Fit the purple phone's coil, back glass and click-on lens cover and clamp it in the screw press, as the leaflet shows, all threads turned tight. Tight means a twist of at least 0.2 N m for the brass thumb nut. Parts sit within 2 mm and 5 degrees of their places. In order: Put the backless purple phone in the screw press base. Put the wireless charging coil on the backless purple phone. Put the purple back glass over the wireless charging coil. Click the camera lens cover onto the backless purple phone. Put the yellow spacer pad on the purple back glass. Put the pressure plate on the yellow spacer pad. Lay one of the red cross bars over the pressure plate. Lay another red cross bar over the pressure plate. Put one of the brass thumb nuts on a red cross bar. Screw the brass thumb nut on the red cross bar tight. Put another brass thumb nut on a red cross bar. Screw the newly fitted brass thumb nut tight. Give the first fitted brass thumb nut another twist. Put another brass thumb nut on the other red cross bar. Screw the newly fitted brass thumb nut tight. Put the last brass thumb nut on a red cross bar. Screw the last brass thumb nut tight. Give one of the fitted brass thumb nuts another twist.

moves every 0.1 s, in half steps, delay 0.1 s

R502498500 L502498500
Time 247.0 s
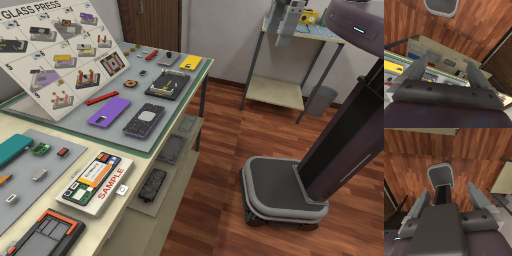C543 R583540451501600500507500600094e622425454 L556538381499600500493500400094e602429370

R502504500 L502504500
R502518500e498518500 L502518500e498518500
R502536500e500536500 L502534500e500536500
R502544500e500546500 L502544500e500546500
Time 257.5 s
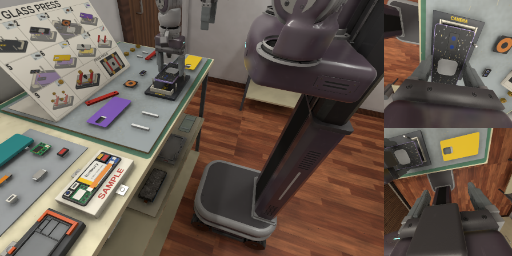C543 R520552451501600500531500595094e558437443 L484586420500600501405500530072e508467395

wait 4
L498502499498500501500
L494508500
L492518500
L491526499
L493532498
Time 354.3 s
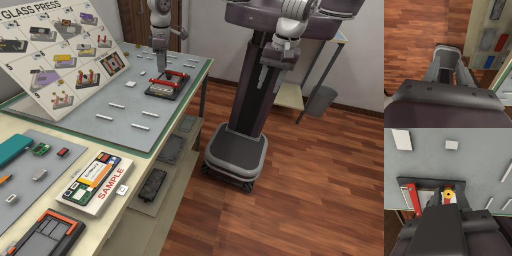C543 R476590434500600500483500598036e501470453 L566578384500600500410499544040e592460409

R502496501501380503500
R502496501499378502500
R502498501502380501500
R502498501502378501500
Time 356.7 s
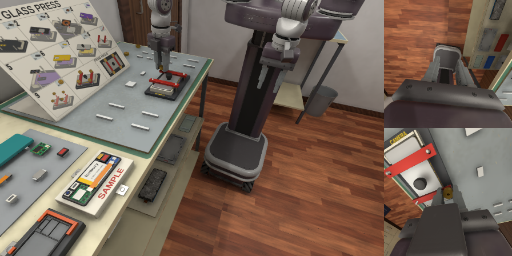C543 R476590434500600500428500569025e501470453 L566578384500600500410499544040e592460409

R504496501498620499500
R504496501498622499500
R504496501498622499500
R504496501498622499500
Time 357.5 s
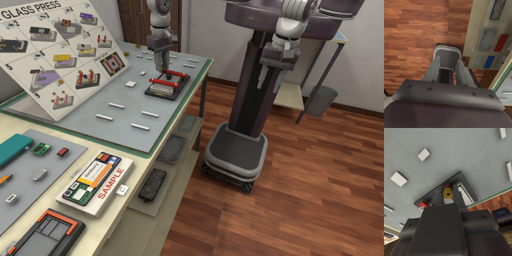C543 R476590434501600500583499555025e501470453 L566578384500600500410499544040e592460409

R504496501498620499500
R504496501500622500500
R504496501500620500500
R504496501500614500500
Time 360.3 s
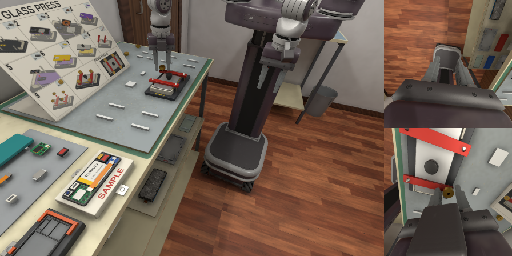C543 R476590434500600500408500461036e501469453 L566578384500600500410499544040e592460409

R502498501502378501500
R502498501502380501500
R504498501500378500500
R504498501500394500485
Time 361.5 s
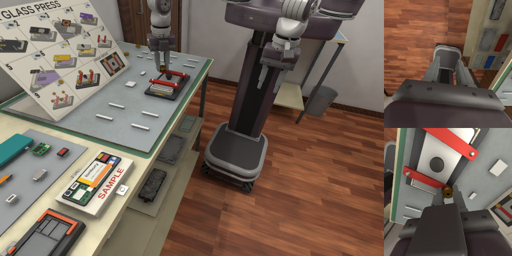C543 R476590434500600500403500475025e501469453 L566578384500600500410499544040e592460409

R504496501498622499500
R504496501498622499500
R504496501498622499500
R504496501499622497500
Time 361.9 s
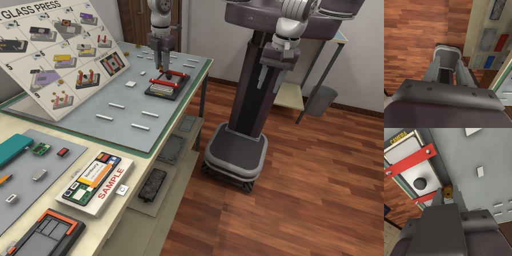C543 R476590434499600500420500560025e501469453 L566578384500600500410499544040e592460409

R504496501499622497500
R504496501498622499500
R504496501498622499500
R504496501498622499500
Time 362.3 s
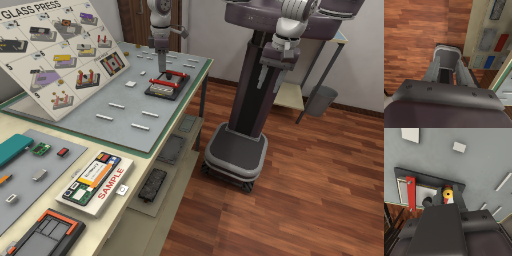C543 R476590434500600500509500600025e501469453 L566578384500600500410499544040e592460409

R504496501498620499500
R504496500498622499500
R504496500498622499500
R504496500498620499500
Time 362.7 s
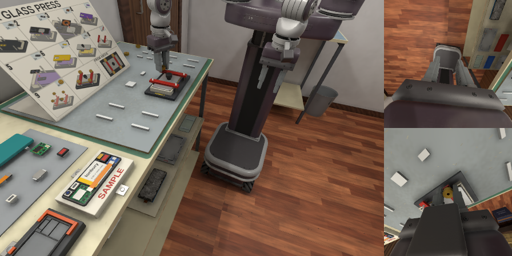C543 R476590434500600501577499564025e501470453 L566578384500600500410499544040e592460409

R504496500498620499500
R504496500498620499500
R504496500500622500500
R504496501500614500500
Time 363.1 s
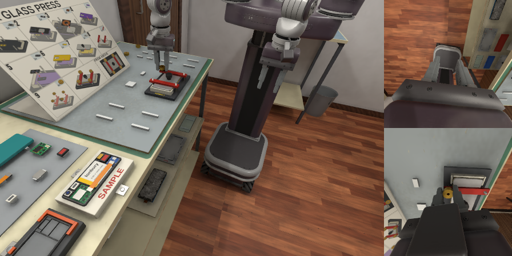C543 R476590434500600500595500470025e501470453 L566578384500600500410499544040e592460409

R503496499498572499500
R503496499498528499500
hold
hold
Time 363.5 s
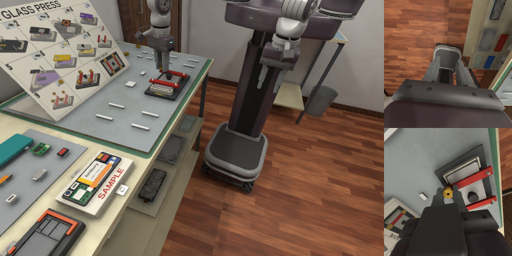C543 R476590434501600500581500441025e501470453 L566578384500600500410499544040e592460409

R502496501500450500511
R502496501500400500500
R504496501499380502500
R504498501501378503500
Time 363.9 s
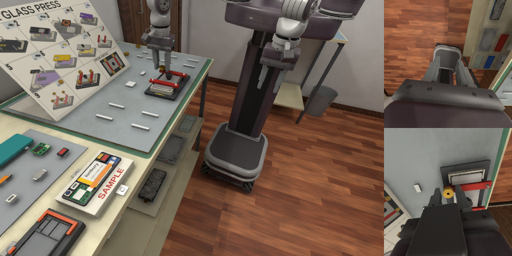C543 R476590434500600500600500495036e501469453 L566578384500600500410499544040e592460409

R504498501502378501500
R502498501500380500500
R502498501500380500500
R502498501502380501500
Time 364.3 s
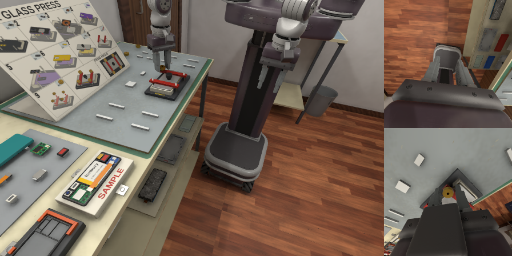C543 R476590434500600500566500575036e501469453 L566578384500600500410499544040e592460409

R502498501502378501500
R502498501500378500500
R502498501500380500500
R504498501501378503500
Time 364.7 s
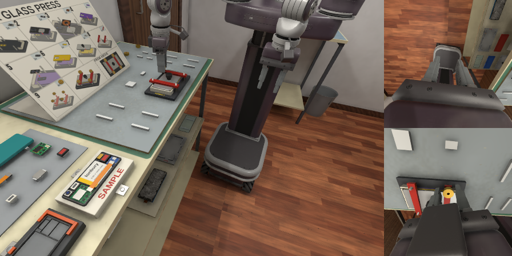C543 R476590434500600500483500599036e501470453 L566578384500600500410499544040e592460409

R504498501501378503500
R502496501502380501500
R502496501502380501500
R502498501500378500500
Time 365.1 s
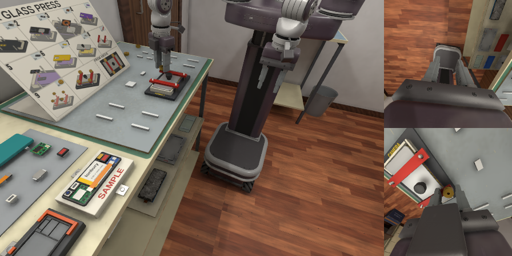C543 R476590434500600500412500548036e501469453 L566578384500600500410499544040e592460409

R502498501500378500500
R502498501502378501500
R502498501501380503500
R504498501499378502500
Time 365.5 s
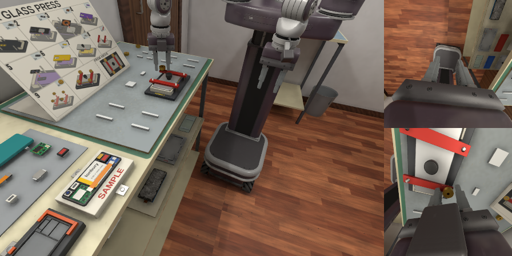C543 R476590434500600500404500472036e501469453 L566578384500600500410499544040e592460409

R504498501500378500500
R502498501502380501500
R502498501501380503500
R502496501499396502485
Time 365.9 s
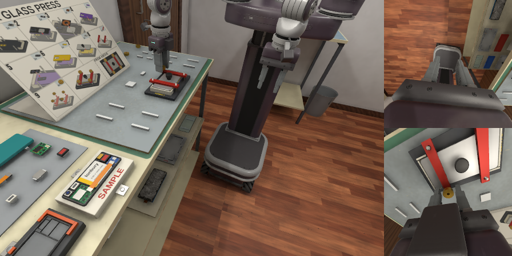C543 R476590434500600500462500408036e501470453 L566578384500600500410499544040e592460409

R502496501500478500500
R502498501500566500500
R502498501500612500500
R502498501498622499500
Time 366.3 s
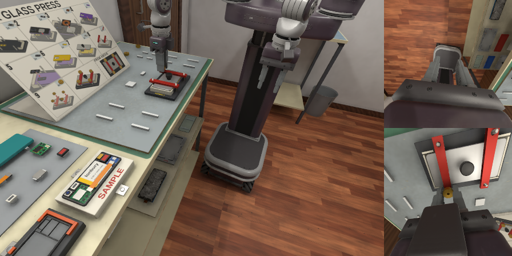C543 R476590434500600500450500414025e501469453 L566578384499600500410499544040e592460409

R502498501498624499500
R502498501498622499500
R504498501500620500500
R504498501500622500500
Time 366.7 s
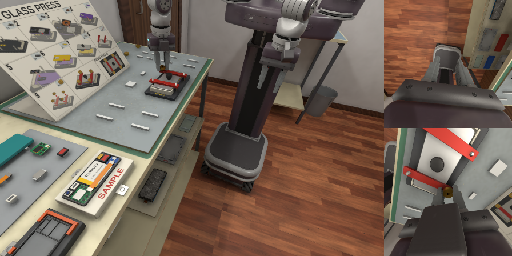C543 R476590434500600500401500486025e501469453 L566578384500600500410499544040e592460409

R504498501498622499500
R504498501498622499500
R504498501498620499500
R504498501498622499500
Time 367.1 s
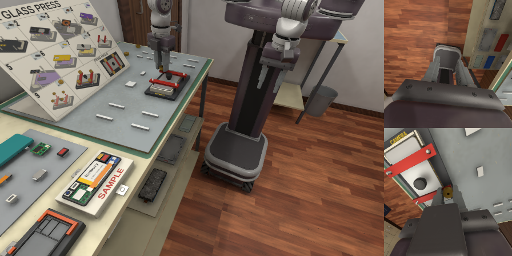C543 R476590434499600500420499560025e501469453 L566578384500600500410499544040e592460409

R504498501498622499500
R504498501499622497500
R504498501498622499500
R504498501498622499500
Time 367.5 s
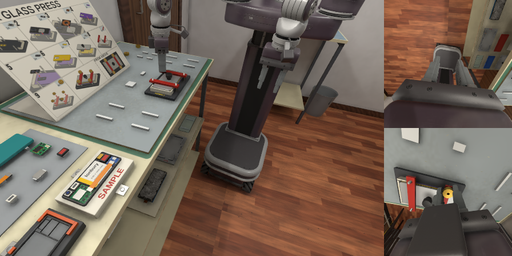C543 R476590434500600501497499600025e501469453 L566578384500600500410499544040e592460409

R504498501498622499500
R504496501498620499500
R504496501498620499500
R504496500498620499500
